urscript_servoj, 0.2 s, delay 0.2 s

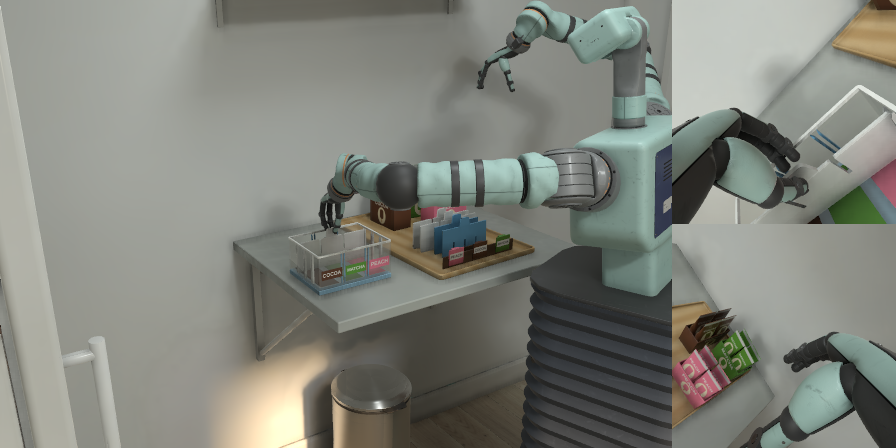R joints 122 85 -80 106 -118 102 -159, 480 -264 416, 0 0 -100, 100 -7 0, 81, tips 13 -10 103, 18 89 104, 3 90 105. L joints 78 59 -74 81 83 -53 46, 648 230 118, 6 -1 -100, -96 27 -6, 15, tips 12 -26 105, 20 -53 105, 6 -53 106. Torso joints 262. Base. Camera -437 1459 701, 62 -71 -33, -76 -65 -2
servoj([2.1340, 1.4873, -1.3956, 1.8538, -2.0580, 1.7789, -2.7806]) # right
rq_move(0) # right
set_thumb([0.013, -0.010, 0.103]) # right
set_index([0.018, 0.089, 0.104]) # right
set_middle([0.003, 0.090, 0.105]) # right
servoj([1.3684, 1.0328, -1.2844, 1.4096, 1.4501, -0.9182, 0.8001]) # left
rq_move(207) # left
set_thumb([0.012, -0.026, 0.105]) # left
set_index([0.020, -0.053, 0.105]) # left
set_middle([0.006, -0.053, 0.106]) # left
set_torso([0.262])
set_base([0.000, 0.000, 0.0000])

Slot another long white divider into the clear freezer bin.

servoj([1.4391, 1.0264, -1.2838, 1.5060, 1.4461, -1.0292, 0.9537]) # left
set_thumb([0.012, -0.025, 0.105]) # left
